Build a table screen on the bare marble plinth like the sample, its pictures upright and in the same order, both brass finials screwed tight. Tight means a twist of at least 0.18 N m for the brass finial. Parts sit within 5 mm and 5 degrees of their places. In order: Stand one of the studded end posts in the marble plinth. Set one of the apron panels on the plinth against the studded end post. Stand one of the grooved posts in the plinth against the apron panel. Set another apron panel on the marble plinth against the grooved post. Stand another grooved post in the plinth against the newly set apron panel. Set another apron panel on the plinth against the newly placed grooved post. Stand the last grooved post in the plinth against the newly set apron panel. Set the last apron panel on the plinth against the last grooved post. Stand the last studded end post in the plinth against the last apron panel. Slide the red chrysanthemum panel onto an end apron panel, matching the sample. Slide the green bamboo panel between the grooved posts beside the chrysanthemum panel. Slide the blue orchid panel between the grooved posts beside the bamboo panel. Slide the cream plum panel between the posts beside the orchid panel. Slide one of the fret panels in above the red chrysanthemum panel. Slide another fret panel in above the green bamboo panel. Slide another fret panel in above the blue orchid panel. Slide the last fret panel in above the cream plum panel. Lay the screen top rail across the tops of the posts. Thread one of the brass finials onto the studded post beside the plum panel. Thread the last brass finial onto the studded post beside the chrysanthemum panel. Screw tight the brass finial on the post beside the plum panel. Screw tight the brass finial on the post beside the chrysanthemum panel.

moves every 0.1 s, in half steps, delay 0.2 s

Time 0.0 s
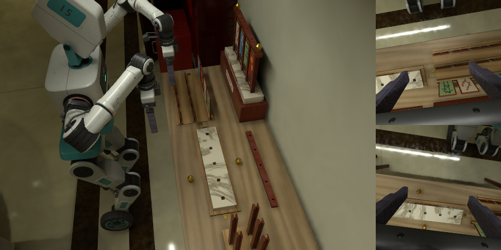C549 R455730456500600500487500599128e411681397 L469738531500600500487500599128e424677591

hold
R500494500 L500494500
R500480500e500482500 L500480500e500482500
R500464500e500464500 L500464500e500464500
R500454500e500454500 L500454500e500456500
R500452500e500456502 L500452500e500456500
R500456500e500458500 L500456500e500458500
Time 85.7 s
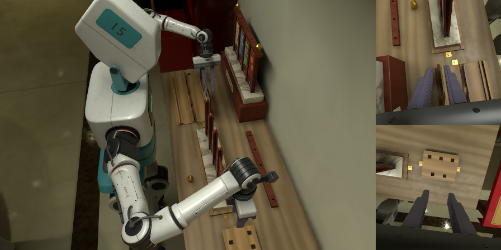C549 R527738354500600500514500401040e462695327 L514772535507590457401501486025e441704595

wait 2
L500510500
L500524500
L500538500
L500546500
L500542500
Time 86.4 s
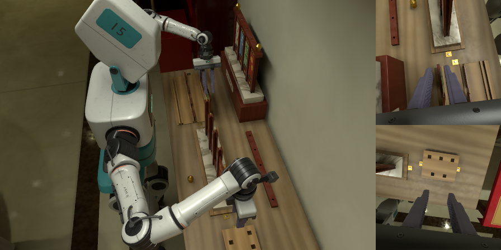C549 R527738354500600500514500401040e462695327 L514777535506590457401500486025e442705595

L500530500
L500514500
L500504500
hold
L500500500
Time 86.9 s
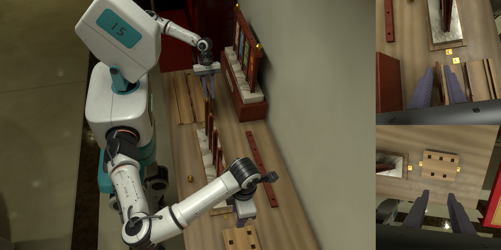C549 R527738354500600500514500401040e462695327 L514784535507590457401501486025e442707595

L500500500500500500475
hold
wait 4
L500498500
L500488500
L500470498
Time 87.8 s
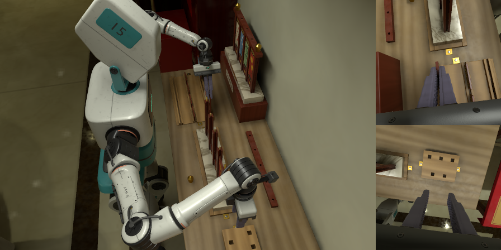C549 R527738354500600500514500401040e462695327 L514784535506590457401500486005e442707595

L501442496
L499420494
L496404485
L496396477500500502500e509472495
L495394471e513468494
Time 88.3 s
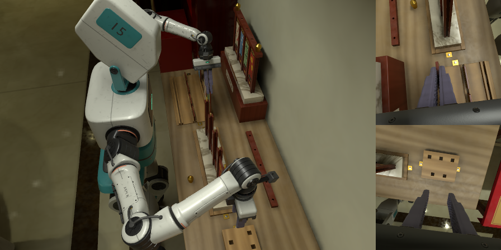C549 R527738354500600500514500401040e462695327 L514769534507590457401501486005e441704595

L496396467e517470493
L494398464500500500500e520468491
L494396464e522460488
L494396466
L496396465
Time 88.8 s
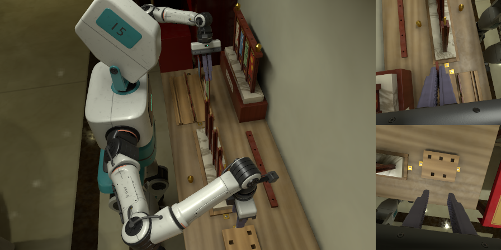C549 R527738354500600500514500401040e462695327 L512741526506590457401500485005e446695592

L496398465
L494400462
L497410447e530446469
L502426429e535442461
L507456410e542450456
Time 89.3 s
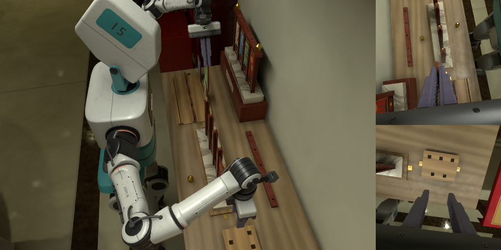C549 R527738354500600500514500401040e462695327 L510713516506590457401500486005e454682586

L512484396e549460454
L513498391e549464450
L513502391e548466445
L513504391e547468439
L513504391e546470433
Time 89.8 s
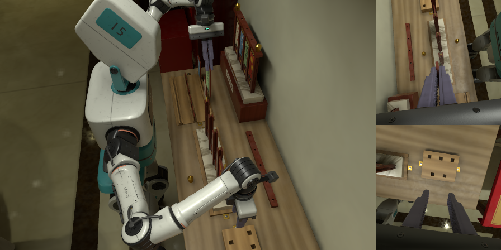C549 R527738354500600500514500401040e462695327 L512705489506590458401500486005e467670572

L513502391e545472429
L514502393e541474424
L514502393e538478419
L514504395e535484417
L512512409e527490427
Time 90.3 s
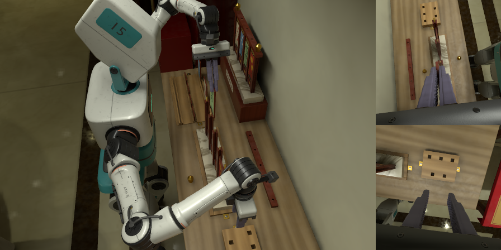C549 R527738354500600500514500401040e462695327 L515706460506590458401500486005e478662550

L510522429
L508524453
L505520472
L502510488
hold
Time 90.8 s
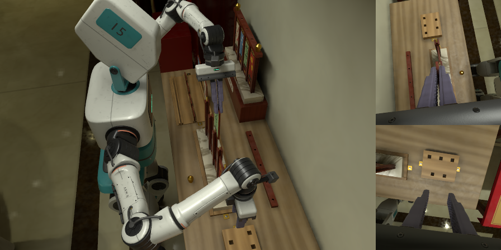C549 R527738354500600500514500401040e462695327 L518710440506590457401500486005e484661536

hold
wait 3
L500500502
hold
hold
hold
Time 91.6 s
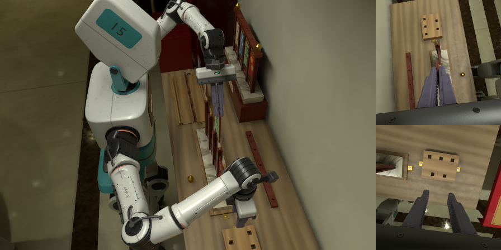C549 R527738354500600500514500401040e462695327 L518711439506590457401500486005e484661536

L499508492
L500516486
L500520490
L500522498
L500518502
L500510500
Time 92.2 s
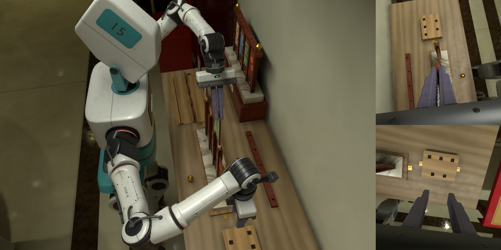C549 R527738354500600500514500401040e462695327 L518714437506590457401500486005e485662535

L500508500
L500508500
hold
hold
L500500500
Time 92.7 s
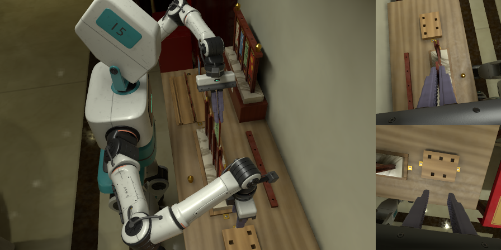C549 R527738354500600500514500401040e462695327 L518717437506590457401500486005e486663536

hold
L500502500
L500510500
L500524500
L500548500
L500568500
L500580500e513520504
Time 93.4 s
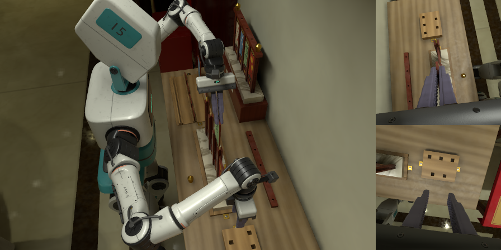C549 R527738354500600500514500401040e462695327 L518721437506590457401500486005e487665536

L500582500e514520502
L500582500e514524500
L500584502e516528499
L500584502e517528495
L500582500e515526493
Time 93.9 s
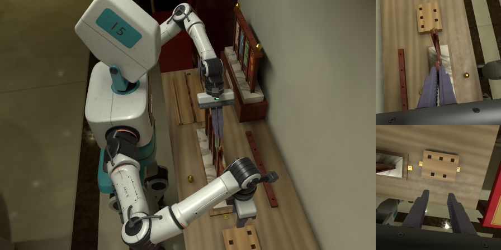C549 R527738354500600500514500401040e462695327 L518741437506590457401500486005e490670537

L500570500
L500554500
L500538502
L500524500
L500510500
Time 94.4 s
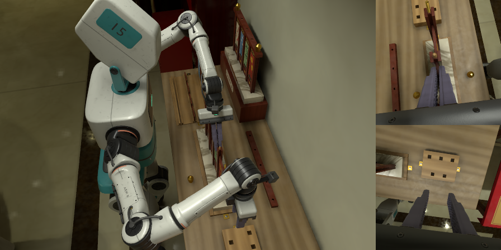C549 R527738354500600500514500401040e462695327 L518762437506590457401500486005e495678535

L500502500
hold
hold
L500502500500500500517
hold
hold
